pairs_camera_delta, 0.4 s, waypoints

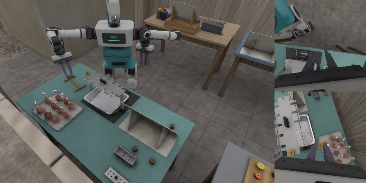R -504 -115 1226, 19 89 42, -86 36 -36, 26. L 58 -235 1365, 0 71 70, 94 24 -25, 38. Base. Camera 1091, -1 -71 -70

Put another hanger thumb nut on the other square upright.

R: position x=+154 y=+31 z=-12 rotation rx=-0.1 ry=-2.1 rz=-2.4 grip=-26 | L: position x=+0 y=+0 z=+0 | base forward=+0 left=+0 turn_left=+0.0
